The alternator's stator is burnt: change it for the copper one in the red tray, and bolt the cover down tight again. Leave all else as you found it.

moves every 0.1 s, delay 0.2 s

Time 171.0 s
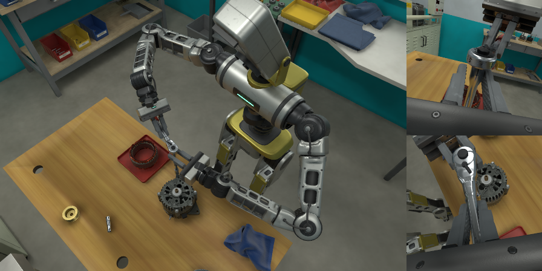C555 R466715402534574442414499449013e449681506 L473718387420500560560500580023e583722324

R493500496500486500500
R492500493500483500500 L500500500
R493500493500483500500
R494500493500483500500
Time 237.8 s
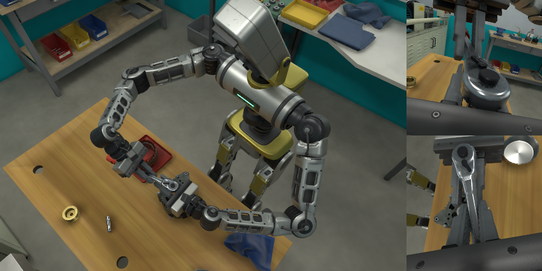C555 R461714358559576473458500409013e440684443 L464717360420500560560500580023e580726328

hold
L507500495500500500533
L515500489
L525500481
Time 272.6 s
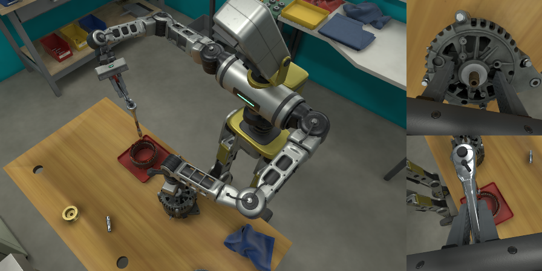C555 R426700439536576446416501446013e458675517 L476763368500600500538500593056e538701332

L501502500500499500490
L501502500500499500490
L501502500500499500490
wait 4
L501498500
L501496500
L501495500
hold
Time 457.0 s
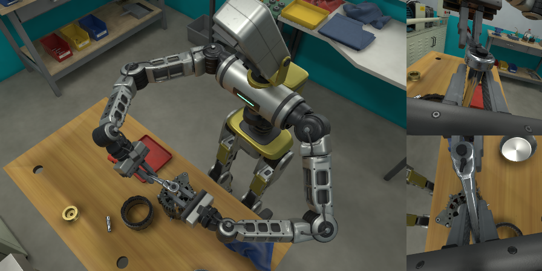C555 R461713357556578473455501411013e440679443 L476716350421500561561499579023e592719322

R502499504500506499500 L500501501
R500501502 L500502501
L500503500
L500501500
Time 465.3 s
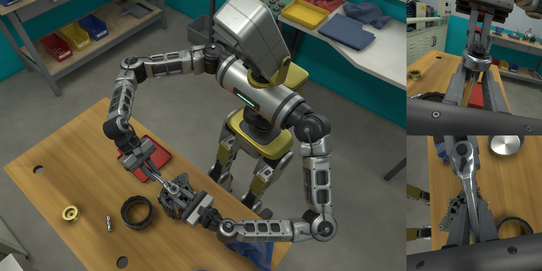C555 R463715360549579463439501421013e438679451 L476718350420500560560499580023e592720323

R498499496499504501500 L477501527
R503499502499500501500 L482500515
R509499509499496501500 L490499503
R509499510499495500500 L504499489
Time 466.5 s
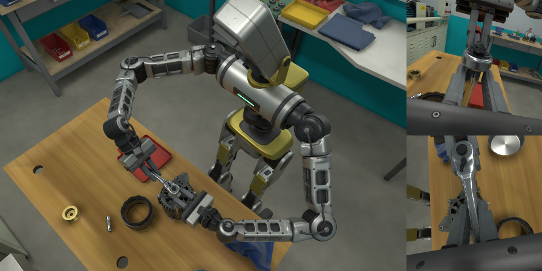C555 R463715360550579463439501421013e438680452 L476718350420500560560499580024e592721323

R500499495 L475502528
R505499501499500501500 L480500517
R510499508499495501500 L490498503
R509499509499495500500 L505499488e504494495
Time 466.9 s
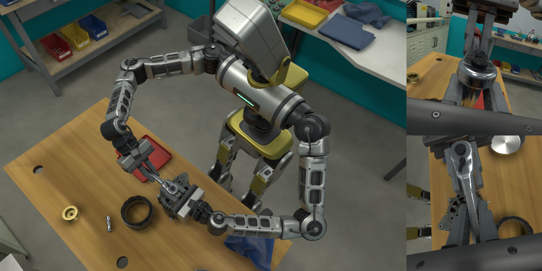C555 R462716360550579464440502420013e438680451 L469718356419499559559499581024e584722325

L518500479
R505500505 L524501473
R502500505 L525501473
R499501502502498499500 L518500483
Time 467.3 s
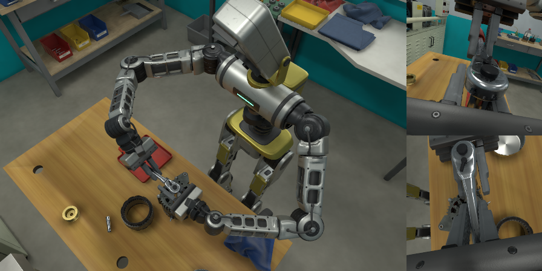C555 R464715361549579462440499420013e438680453 L468718356421499561561499579024e584721324

R497500498502500499500 L509499492
R497500498 L504499498
R498500499501501500500
hold
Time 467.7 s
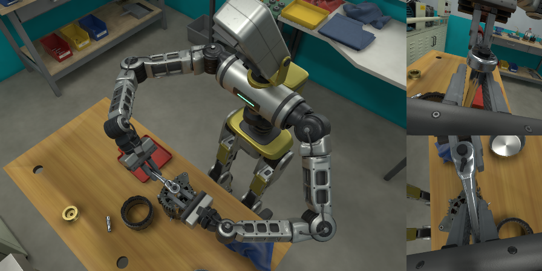C555 R464715360550578463440500420013e438680453 L476719350420500561561499580023e592720323

R500500500
R499500499
R496500495500503501500 L502499503
R493499492500506501500 L502498506
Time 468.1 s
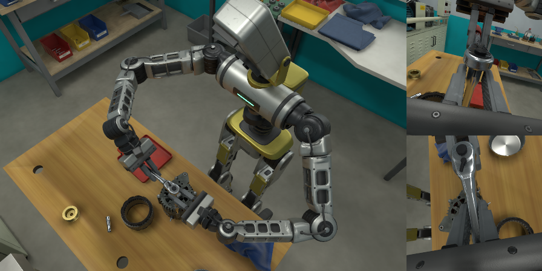C555 R463715360550578463439501420013e438680452 L476718350421500561561499579023e592720323

R493499492500506501500 L493499514
L483499523
R496500494 L477501529
R498499495499505501500 L476501528
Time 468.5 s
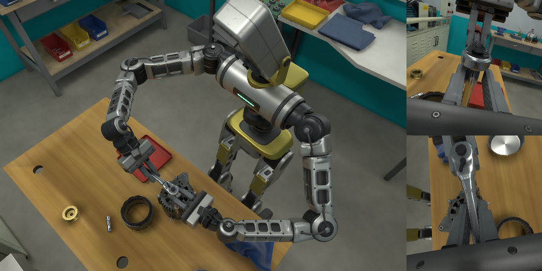C555 R462715359550578464439502421013e438680451 L476718350419500559559499581024e592720323

R505499503499500501500 L482500517
R511499511498495501500 L490498503
R511499511499494500500 L504499489
L517500479
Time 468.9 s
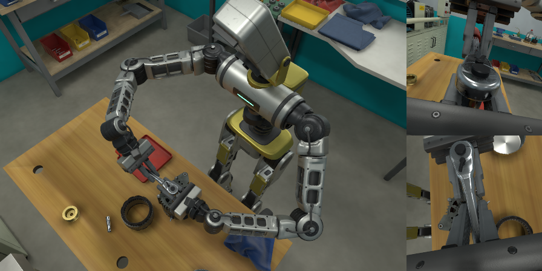C555 R462715360550579464440502420013e438680451 L466718358421499561561499579023e582722324

L524501471
R503500504502495499500 L525501472
R495501497502501499500e501498495 L520499484
R489501489502506499500e501495493 L511498498
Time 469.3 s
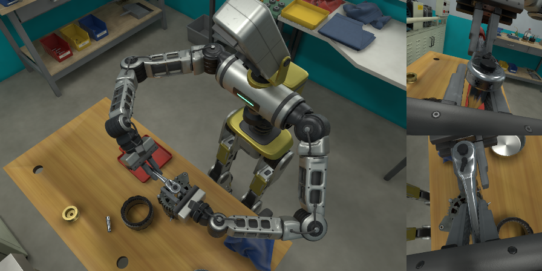C555 R464715361549579462440499420013e437680453 L471719354421499561561499579024e587721324

R490501489501506499500 L497499512
L484501521
L477502529
R499499495499505502500 L476502529
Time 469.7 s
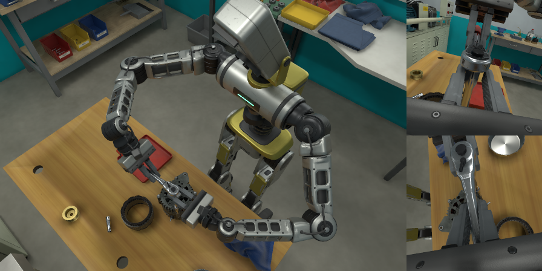C555 R463715359550579464439502421013e438679451 L476718350419500559559500581024e591721323

R506499502499500501500 L481500517
R511499510498495500500 L489498504
R510499511499494500500 L504499489
L518500479
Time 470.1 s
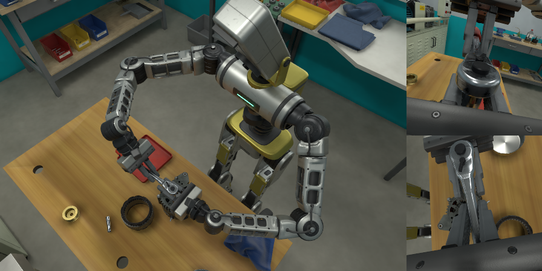C555 R462715360550579464440501420013e438679451 L466719358421499561561499579023e582723325

L524501472e524492494
R504500504502495498500 L524501473e524492495
R497500496501501498500 L519499485
R490501489501506498500 L512497498
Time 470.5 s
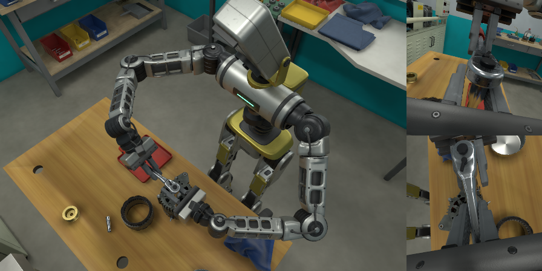C555 R464715361548579463440499420013e437679454 L470719355421499561561499579024e587721324

R491500489501506499500 L496499513
R493500492 L483500522
L477501529
R498500494 L477501528
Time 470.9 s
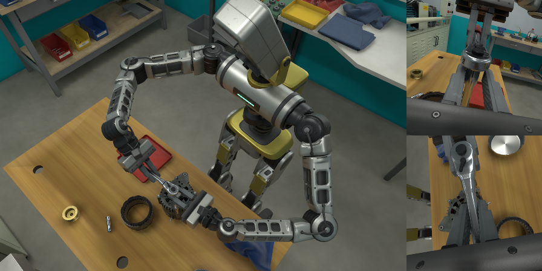C555 R462715359550578464439502421013e438679451 L475718351419500559559499581024e591720323

R501499498499503501500 L484501519
R504499502499500501500 L492499509
R504499502
L499499500
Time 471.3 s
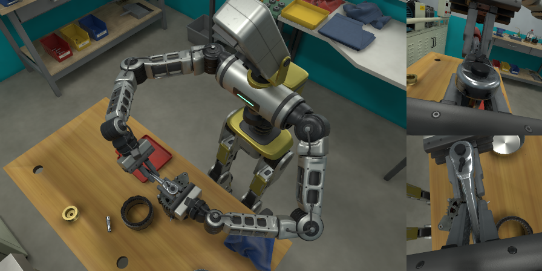C555 R462715360550579464440502420013e438679451 L466719358420499560560499580023e582722324

hold
hold
hold
L507505495500500499540
L514512489500500498540
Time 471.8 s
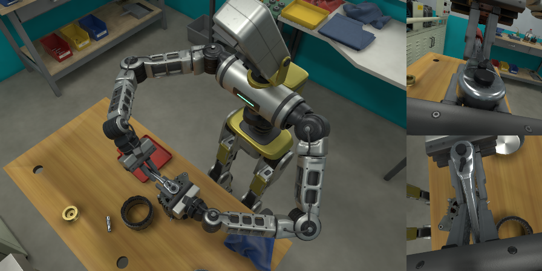C555 R463715360549579463439501421013e438679452 L465718359421500561561499579023e581722324

L519523484501499496540
L520532483503497493540
L512536490505496488532
R501499500499500499500 L501537499505495485500
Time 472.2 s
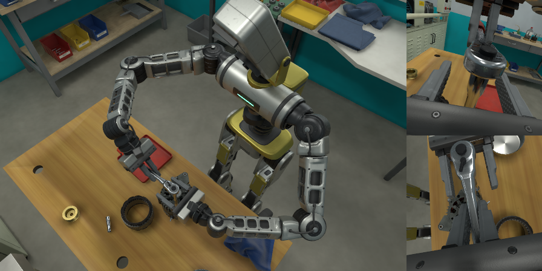C555 R463715360549579463439501421013e438679452 L470724355420502560560497580075e586722325

R502499500497500496500 L496537504505494484500
R502498499495500493500 L496536507506494483500
R503497498494500491500 L498535512506494483500
R503497498494500491500 L500534515505494483500
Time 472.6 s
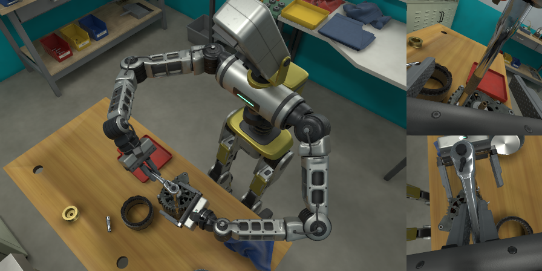C555 R463715360550578462439501421013e438680453 L472740353418514555552479583107e589722325

R503498498496499495500 L502532516505495485500
R502498499499499498500 L503529513504496488500
R501498498500497499500 L502525508502498493500
R500499497499494499500 L501519503
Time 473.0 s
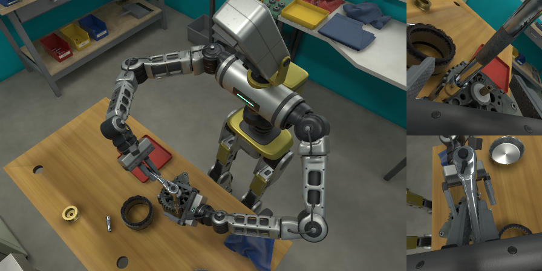C555 R463715360555572458439501421013e437683455 L472753358418528550539462584107e586719322

R500499496499493499500 L500511502500500499500
R500499496499494499500 L500504500
hold
hold
